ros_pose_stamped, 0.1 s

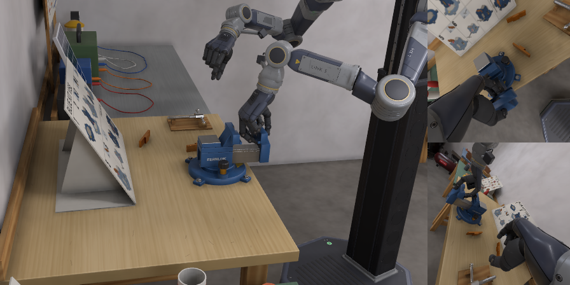R 472 -260 191, 33 8 -94, 71 63 30, 26, tips 15 18 124, 15 75 126, 6 44 74, -10 40 66, -22 39 60. L 500 25 107, -36 9 -93, -89 28 37, 26, tips 16 -26 124, 24 -69 126, 6 -66 125, -10 -43 56, -22 -42 51. Base. Camera 1317 1082 692, -48 -77 -42, -85 52 4
right_pose: {position: {x: 0.4718, y: -0.2602, z: 0.1908}, orientation: {x: 0.416, y: 0.893, z: 0.106, w: 0.135}}
right_gripper: {position: 0.0262}
right_thumb: {thumb_x: 0.0148, thumb_y: 0.0180, thumb_z: 0.1243}
right_index: {index_x: 0.0151, index_y: 0.0749, index_z: 0.1257}
right_middle: {middle_x: 0.0063, middle_y: 0.0436, middle_z: 0.0742}
right_ring: {ring_x: -0.0099, ring_y: 0.0400, ring_z: 0.0658}
right_little: {little_x: -0.0215, little_y: 0.0387, little_z: 0.0597}
left_pose: {position: {x: 0.5000, y: 0.0254, z: 0.1074}, orientation: {x: 0.583, y: -0.790, z: -0.148, w: 0.119}}
left_gripper: {position: 0.0261}
left_thumb: {thumb_x: 0.0157, thumb_y: -0.0265, thumb_z: 0.1242}
left_index: {index_x: 0.0239, index_y: -0.0687, index_z: 0.1260}
left_middle: {middle_x: 0.0058, middle_y: -0.0665, middle_z: 0.1253}
left_ring: {ring_x: -0.0104, ring_y: -0.0427, ring_z: 0.0561}
left_little: {little_x: -0.0218, little_y: -0.0416, little_z: 0.0508}
base: {forward: 0.0000, left: 0.0000, turn_left: 0.000}

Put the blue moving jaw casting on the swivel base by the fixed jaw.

right_pose: {position: {x: 0.4715, y: -0.2600, z: 0.1909}, orientation: {x: 0.416, y: 0.893, z: 0.106, w: 0.135}}
right_gripper: {position: 0.0265}
right_thumb: {thumb_x: 0.0142, thumb_y: 0.0182, thumb_z: 0.1243}
right_index: {index_x: 0.0149, index_y: 0.0748, index_z: 0.1257}
right_middle: {middle_x: 0.0061, middle_y: 0.0438, middle_z: 0.0737}
right_ring: {ring_x: -0.0099, ring_y: 0.0400, ring_z: 0.0657}
right_little: {little_x: -0.0213, little_y: 0.0387, little_z: 0.0597}
left_pose: {position: {x: 0.4994, y: 0.0256, z: 0.1095}, orientation: {x: 0.583, y: -0.790, z: -0.146, w: 0.117}}
left_gripper: {position: 0.0302}
left_thumb: {thumb_x: 0.0157, thumb_y: -0.0235, thumb_z: 0.1242}
left_index: {index_x: 0.0239, index_y: -0.0707, index_z: 0.1260}
left_middle: {middle_x: 0.0058, middle_y: -0.0695, middle_z: 0.1253}
left_ring: {ring_x: -0.0106, ring_y: -0.0430, ring_z: 0.0560}
left_little: {little_x: -0.0214, little_y: -0.0416, little_z: 0.0507}
